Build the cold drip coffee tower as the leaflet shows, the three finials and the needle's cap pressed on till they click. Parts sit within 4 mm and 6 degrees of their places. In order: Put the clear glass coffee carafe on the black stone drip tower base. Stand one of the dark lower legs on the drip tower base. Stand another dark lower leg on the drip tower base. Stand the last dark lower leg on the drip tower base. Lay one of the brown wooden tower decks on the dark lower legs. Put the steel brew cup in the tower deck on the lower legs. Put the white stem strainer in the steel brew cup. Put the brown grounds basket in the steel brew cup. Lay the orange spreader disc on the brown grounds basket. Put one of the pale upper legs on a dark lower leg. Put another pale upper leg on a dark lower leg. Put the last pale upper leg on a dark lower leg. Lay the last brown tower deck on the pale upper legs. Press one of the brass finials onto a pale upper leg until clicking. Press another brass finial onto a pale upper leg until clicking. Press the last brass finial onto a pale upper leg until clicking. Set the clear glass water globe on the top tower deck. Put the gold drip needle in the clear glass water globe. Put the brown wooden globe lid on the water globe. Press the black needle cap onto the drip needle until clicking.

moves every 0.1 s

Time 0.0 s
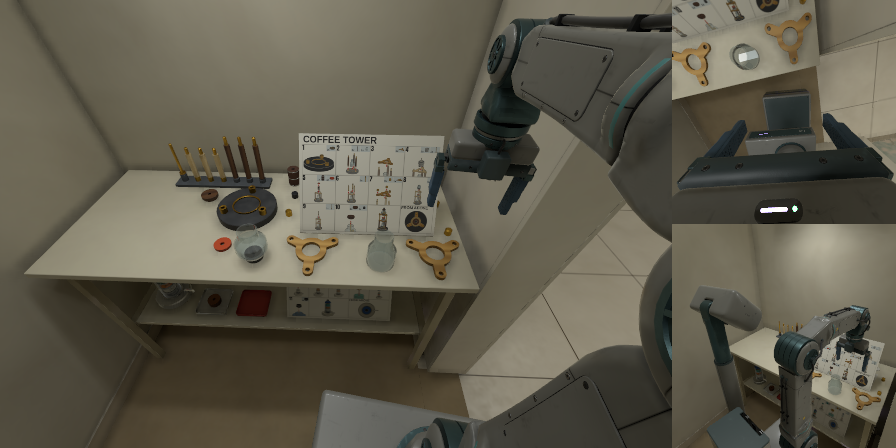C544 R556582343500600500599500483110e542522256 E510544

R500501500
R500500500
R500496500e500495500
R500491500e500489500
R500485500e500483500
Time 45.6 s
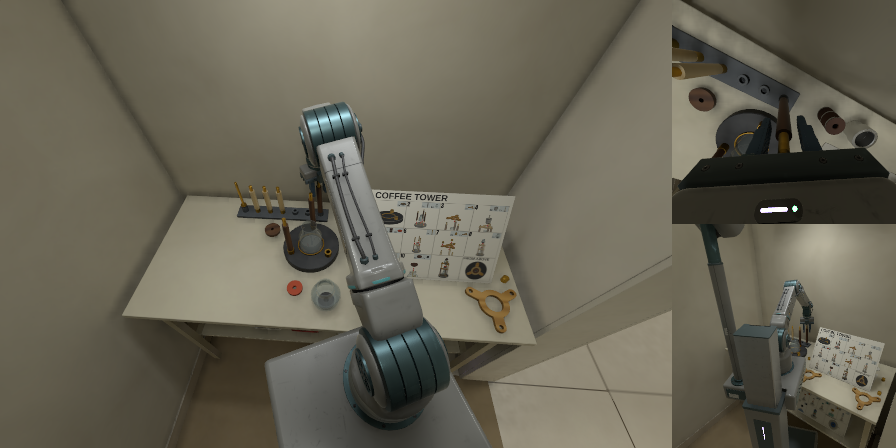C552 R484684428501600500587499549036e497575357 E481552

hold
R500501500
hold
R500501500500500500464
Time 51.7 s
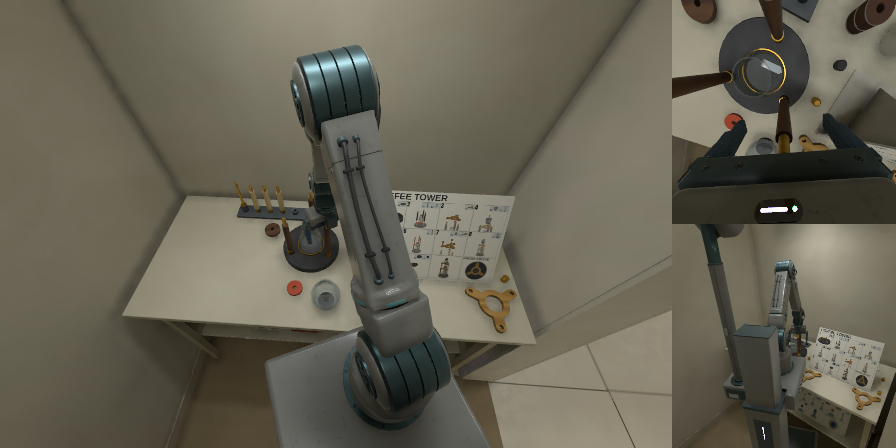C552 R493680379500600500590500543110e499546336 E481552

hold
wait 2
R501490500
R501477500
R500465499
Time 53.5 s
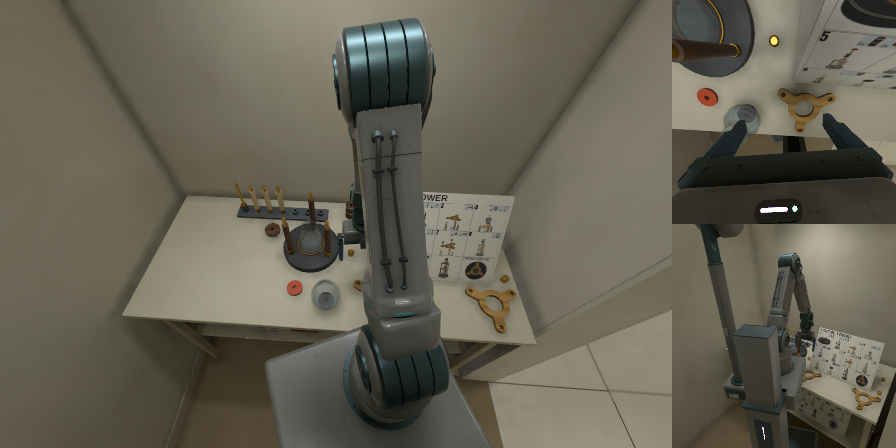C552 R519677355501599488600500508110e511537329 E481552

R526540474495514499500
R525541474496511500500
R523540476497508500500
R519537480498505500500
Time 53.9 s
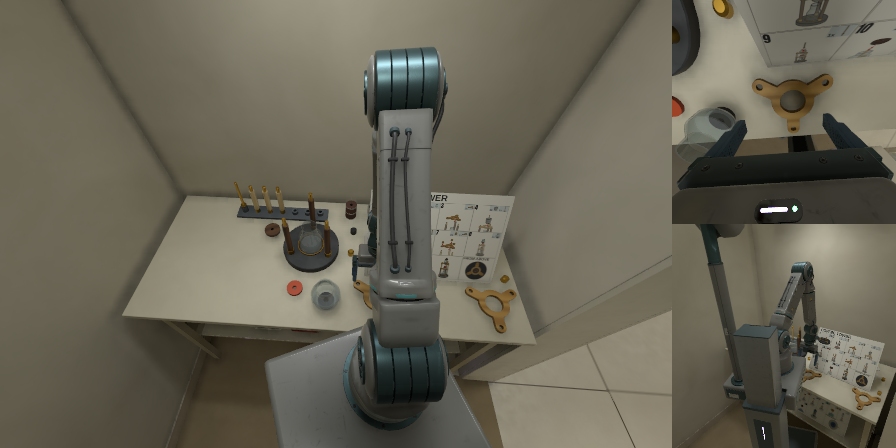C552 R529693344499598483600500493110e521548343 E481552

R514532485
R509526491
R505520495
R502511498
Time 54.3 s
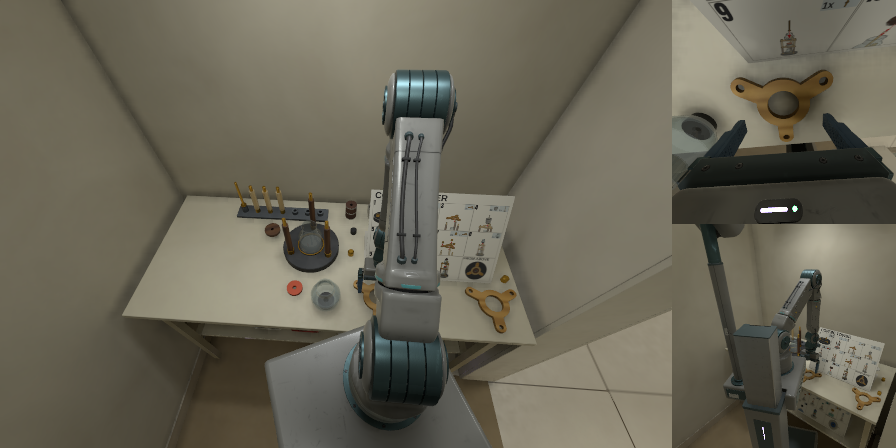C552 R533703341499598482600500492110e530558351 E481552

hold
R500501500
hold
R500503500
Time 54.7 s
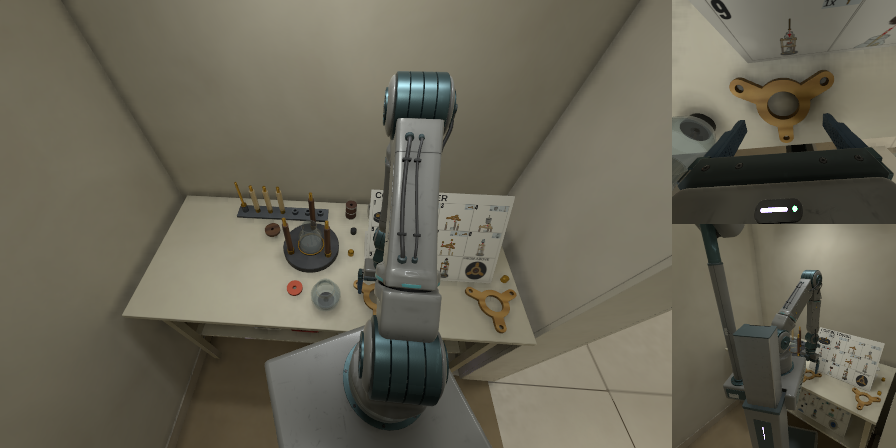C552 R533703341499598482600500492110e531558352 E481552

R500510500
R500518500
R501522500
R500521500
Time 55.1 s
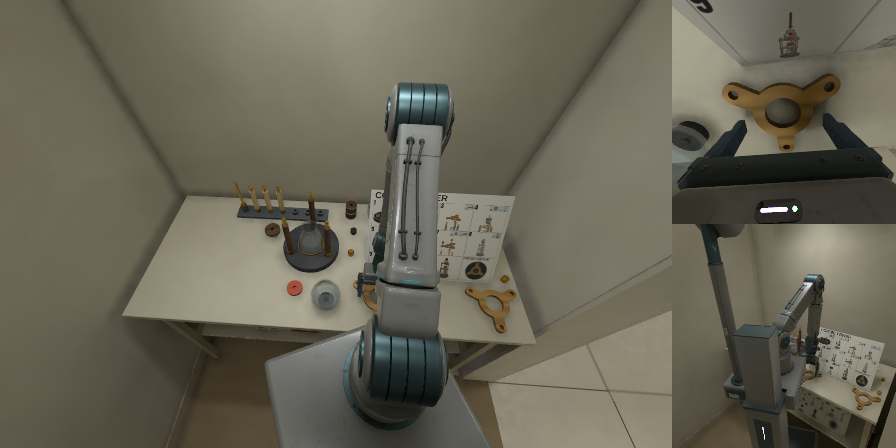C552 R533710341499598482600500492110e533564355 E481552

R500517500
R500513500
R500508500
hold
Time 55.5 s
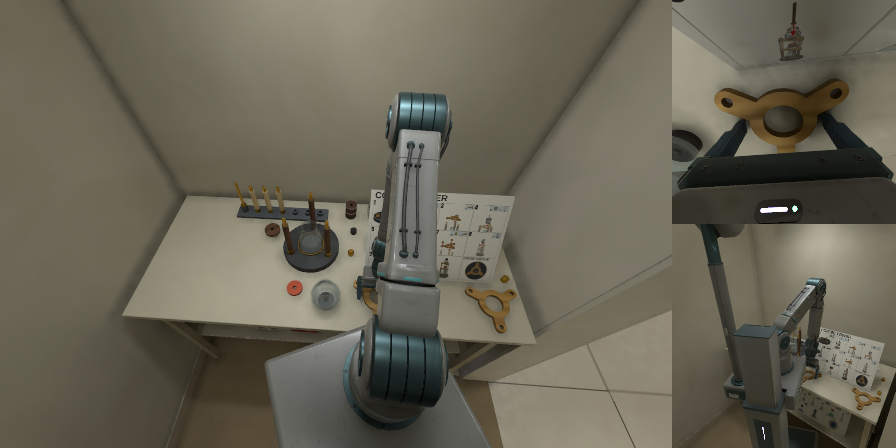C552 R533714341498598482600500492110e534570358 E481552

hold
hold
R500501500500500500460
R500501500500500500460
R500501500500500500460
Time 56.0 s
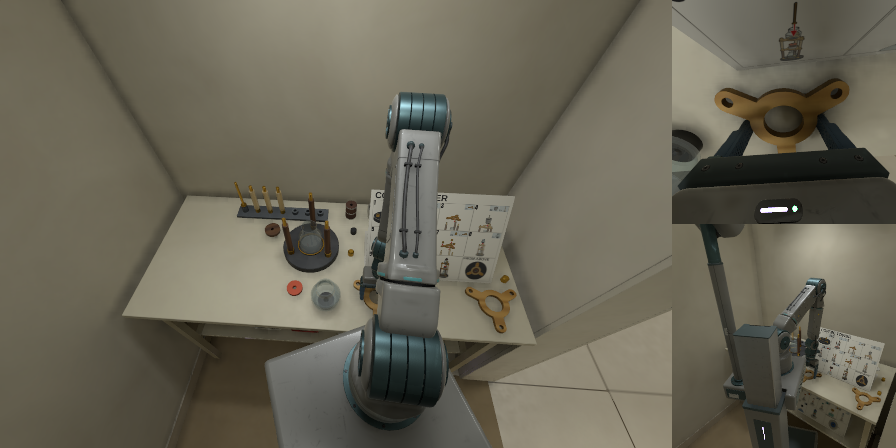C552 R533714341499598482600500492091e534570358 E481552

R500501500500500500490
R500495500500499500490
R499484500500498500490
R496471503500495500500
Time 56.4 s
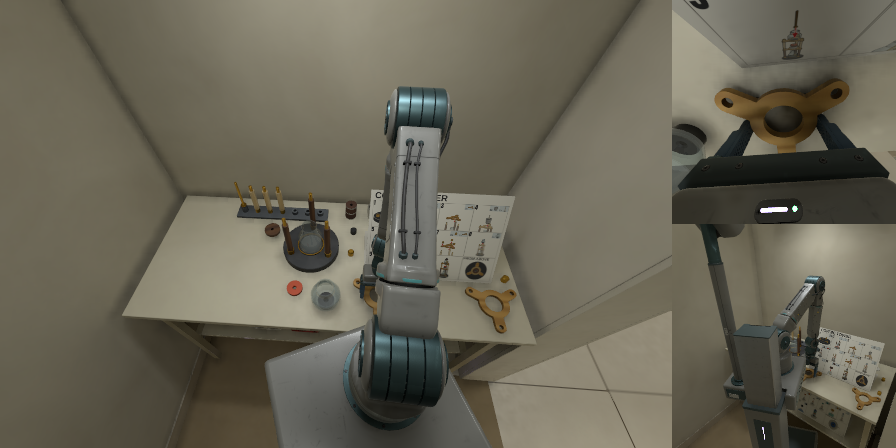C552 R532710341499598483600500494091e533567357 E481552

R490461507500491500500
R483456512500487500500
R478456514500485500500
R475457516500484500500
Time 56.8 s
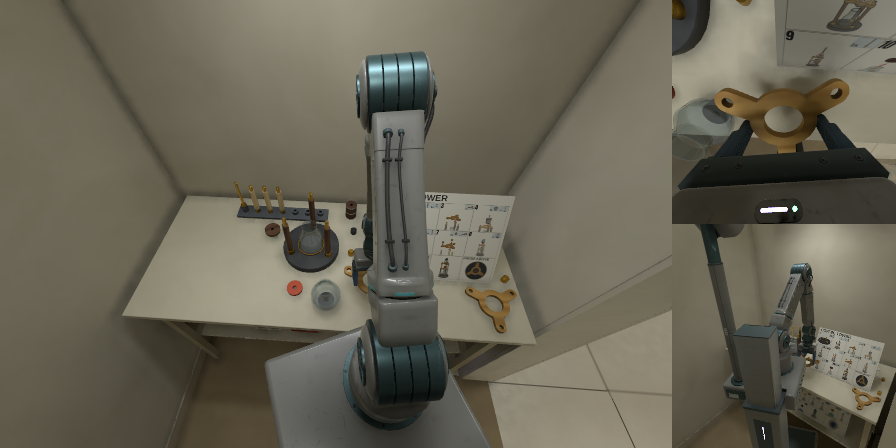C552 R525692346502599483599500513091e519550345 E481552

R474457518500483500500
R473457519499483500500
R474458519499482499500
R474460520500482499500
